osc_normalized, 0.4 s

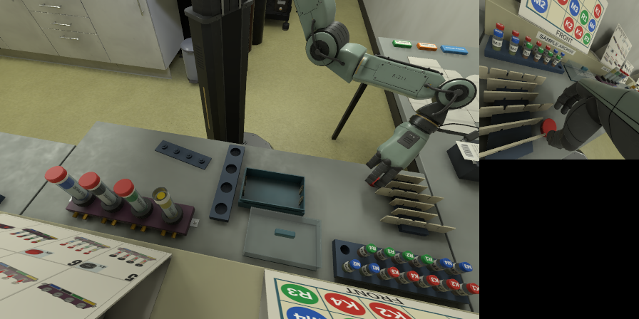R 661 -92 52, -1 -1 -100, -15 -99 1, 49, tips 20 22 148, 31 90 150, 8 90 150, -13 49 80. Base. Camera 572 -648 622, -38 43 -82, 73 68 2

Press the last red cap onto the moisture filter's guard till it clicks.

[0.008, 0.027, -0.042, 0.007, 0.002, -0.003, 0.14, 0.000, 0.000, 0.000, 0.000, 0.000, 0.000, 0.000, 0.000, 0.000, 0.000, 0.000, 0.000, 0.000, 0.000, 0.000]
